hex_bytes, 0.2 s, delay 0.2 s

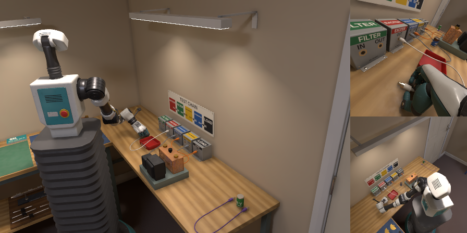R -284 997 1867, 22 95 22, 69 0 -72, 13, tips 18 27 107, 17 67 108, 6 43 74, -10 40 66, -22 39 60. Base. Camera 997, -3 41 91, 100 6 0

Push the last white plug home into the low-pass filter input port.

800800800800800800DD1800800800800800800800800800800800800800800800800800800
